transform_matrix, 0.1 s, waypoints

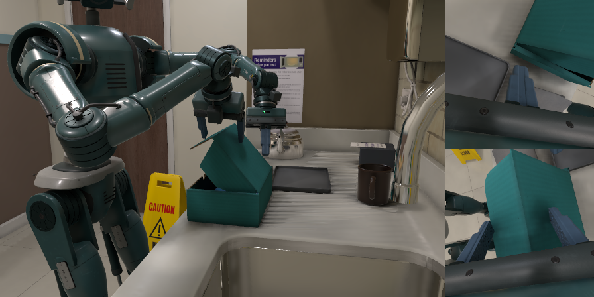R 416 -61 177, -8 57 -82, 100 3 -7, 83. L 499 84 110, 10 -43 -90, -96 -27 2, 0. Base. Camera 685 -973 336, -28 94 -20, 96 28 0
right matrix: 0.013 0.997 -0.078 0.416 0.820 0.034 0.571 -0.061 0.572 -0.071 -0.817 0.177; gripper: 0.083
left matrix: 0.252 -0.963 0.098 0.499 -0.864 -0.270 -0.425 0.084 0.435 0.023 -0.900 0.110; gripper: 0.000
base: 0.000 0.000 0.000

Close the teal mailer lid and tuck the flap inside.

right matrix: -0.004 0.999 -0.054 0.413 0.817 0.034 0.575 -0.055 0.576 -0.042 -0.816 0.169
left matrix: 0.064 -0.996 0.053 0.556 -0.730 -0.084 -0.678 0.064 0.680 0.005 -0.733 0.081
base: 0.000 0.000 0.001
